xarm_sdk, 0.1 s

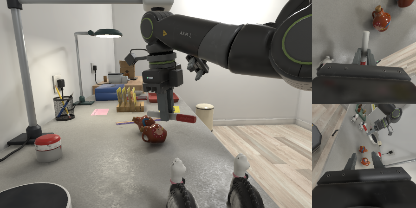R 545 -34 208, -35 86 -36, 39 48 78, 45. L 423 287 123, -1 -13 -99, 16 -98 13, 16. Camera 115 663 259, 66 -72 -22, -74 -67 -1
right.set_servo_cartesian([545.4, -34.5, 208.1, 114.8, -30.2, -171.2])
right.set_gripper_position(349)
left.set_servo_cartesian([422.9, 286.7, 122.7, 172.7, 1.8, 9.3])
left.set_gripper_position(120)

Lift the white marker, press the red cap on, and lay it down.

right.set_servo_cartesian([545.8, -34.7, 207.9, 114.8, -30.2, -171.2])
left.set_servo_cartesian([416.9, 305.0, 97.0, 178.4, 0.5, 7.4])
left.set_gripper_position(1)
